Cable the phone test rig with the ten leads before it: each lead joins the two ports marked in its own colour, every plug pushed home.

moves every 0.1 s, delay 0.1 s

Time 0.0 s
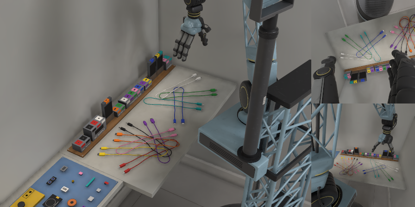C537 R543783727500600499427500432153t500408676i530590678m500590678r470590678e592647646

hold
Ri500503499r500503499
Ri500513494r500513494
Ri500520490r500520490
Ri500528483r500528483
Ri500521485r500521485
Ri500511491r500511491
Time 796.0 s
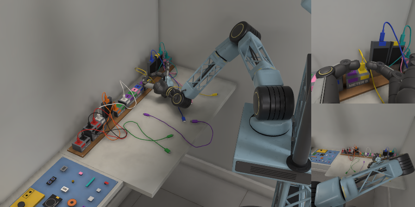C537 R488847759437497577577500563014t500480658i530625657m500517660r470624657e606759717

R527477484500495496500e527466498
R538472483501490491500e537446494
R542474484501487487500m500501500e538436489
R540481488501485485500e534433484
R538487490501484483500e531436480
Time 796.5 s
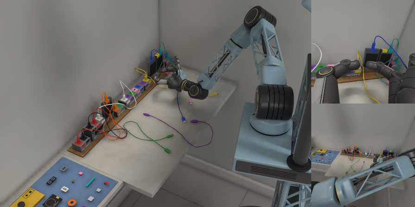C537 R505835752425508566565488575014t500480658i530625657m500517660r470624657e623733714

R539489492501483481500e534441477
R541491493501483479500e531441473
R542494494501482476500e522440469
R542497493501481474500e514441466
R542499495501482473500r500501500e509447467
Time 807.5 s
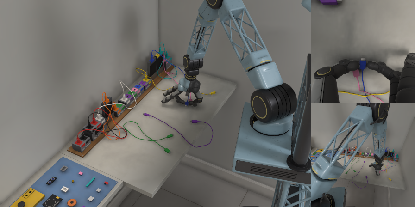C537 R538867721491600502403491522018t500478656i530622660m500519660r470625657e569690683

Rt500501502m500495500
Rt500502502m500495500
Rt500502502m500495500
Rt500499501m500497498r500499501
Rt500503499i500499500m500490494r500495504
Rt500501500i500498502m500494496r500493506
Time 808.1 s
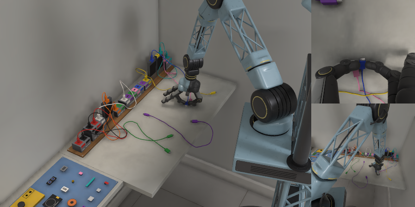C537 R538867721491600502403491522011t500480656i530621660m500514660r470624657e569690683

R500502500t500500501m500497498r500493505
R499499497t500501500i500501499r500494505
R498496492m500496498r500495504
R495493484500497500500t500503499i500499500m500494498r500496503
R494492478500495500500t500504499i500499500m500494498r500495503
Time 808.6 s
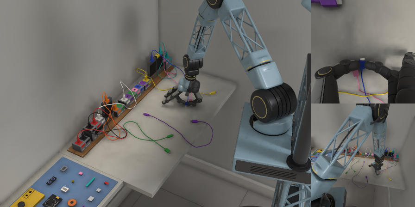C537 R537866719491600502403491521010t500480657i530616664m500513659r470615665e569688681

R493494475500493500500t500505498i500498501m500493498r500494504
R493496474500491500500t500506498i500498501m500492497r500492505
R492498473500490500500t500506497i500499500r500492505
R492500473500491500500t500507497i500501499m500490496r500492505
R493501474499492500500t500506497i500503498m500491496r500492504
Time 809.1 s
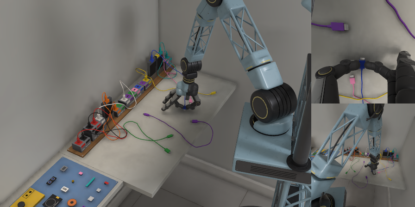C537 R533863706490600501401490507010t500480657i530605672m500513660r470605671e566684676

R493501474499493500500i500504498
R493502475m500491495r500496502
R494503476500498500500r500496502
R496503483
R497502489i500499501
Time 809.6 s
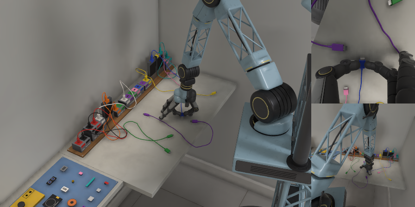C537 R530864693490600500400490498010t500481657i530608670m500513661r470596676e562683673

R498504491
R498506490
R498505493i500500499
Rt500507497m500490495
Rt500508496m500488494
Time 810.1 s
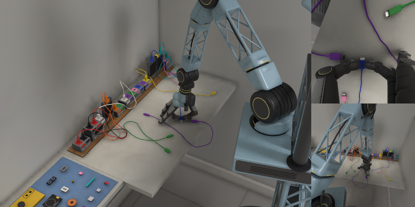C537 R529866689490600500400490498010t500480657i530604673m500513661r470595676e560684672

Rt500509495m500487493
Rt500510494m500485491
Rt500511494m500483491
Rt500512493m500481489
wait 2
R500503499t500515491i500507495m500477486r500502499
R500504499t500512493i500506497m500482489
Rt500504498i500502499m500493497r500501500
Rt500499500i500499501m500500501r500499501
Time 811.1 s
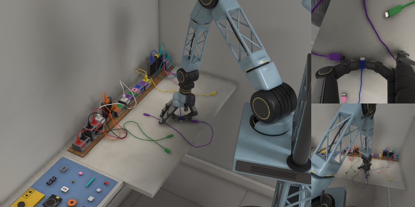C537 R529866689490600500400490498010t500481657i530605672m500513660r470597676e560684672

Rm500501500
R500504499t500499500r500499500
Rt500498500m500502500
Rt500496500i500504498m500505500r500504498
Rt500492501i500510494m500510500r500513493
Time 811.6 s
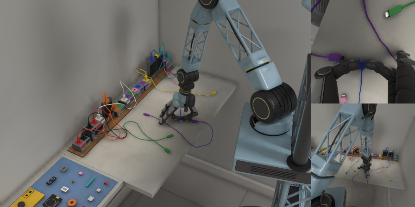C537 R529867689490599500401490498015t500478657i530603673m500516660r470598675e560685673

Ri500514490m500510500r500516491
Rt500496501i500510493m500506500r500520486
Ri500510492m500501500
Rt500498501i500509493r500510492
R501500500t500497501i500505496m500501500r500505495
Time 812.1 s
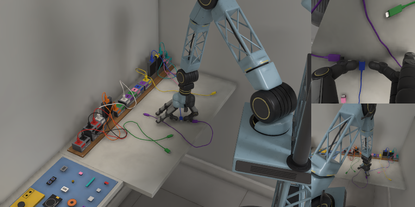C537 R529867689491600500400491498028t500473657i530618663m500524660r470621660e559685672

R500495500i500505496m500501500r500503497
R500488500i500505496
R500482500t500500501
R501480501t500503500m500498500
R506481506500502500500t500507500m500495500
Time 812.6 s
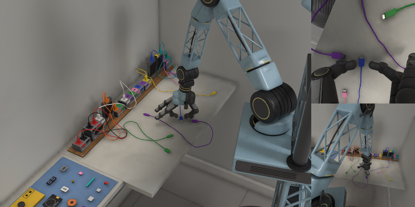C537 R529861689490600500400490498030t500471658i530624658m500524660r470624657e562680669

R513482515500507500500m500495500
R525482530500517500500m500495500r500501500
R535483543499526500500t500503500
R541486550499531499500t500503500e520494504
R542489551499533499500t500499499m500499499e512497503
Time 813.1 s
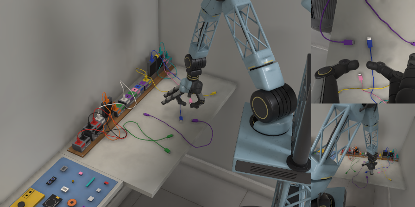C537 R543852706491600502406491532017t500478658i530624657m500518660r470625657e573674669

R540491550500535499500t500503497i500498502m500492496r500498502e507501504
R541493551501535499500t500501500i500500499m500499500r500499500
R542497551502535498500t500502499i500499500m500497499
R542501551502534498500t500501501i500501499m500503502r500501499
R538509547502530498500i500503497r500503497
